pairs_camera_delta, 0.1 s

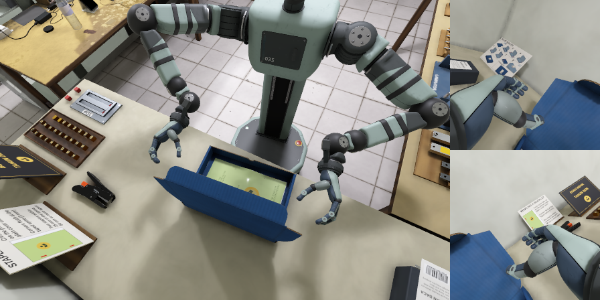R -177 20 686, 21 93 -31, -98 21 -4, 58, tips 13 4 104, 17 75 106, 3 75 105, -11 75 102. L 221 152 583, -81 58 -5, -54 -72 45, 58, tips 13 -4 104, 18 -75 105, 3 -74 106, -11 -75 102. Base. Camera 1606, -6 -48 -87

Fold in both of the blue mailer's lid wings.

R: position x=+7 y=-3 z=-4 rotation rx=-0.1 ry=-0.3 rz=+0.2 thumb thumb_x=+0 thumb_y=+0 thumb_z=+0 index index_x=+0 index_y=+0 index_z=+0 middle middle_x=+0 middle_y=+0 middle_z=+0 ring ring_x=+0 ring_y=+0 ring_z=+0 | L: position x=+7 y=-1 z=-1 rotation rx=+0.0 ry=-0.3 rz=+0.2 grip=+1 thumb thumb_x=+0 thumb_y=+0 thumb_z=+0 middle middle_x=+0 middle_y=+0 middle_z=+0 | base forward=-1 left=+2 turn_left=+0.0
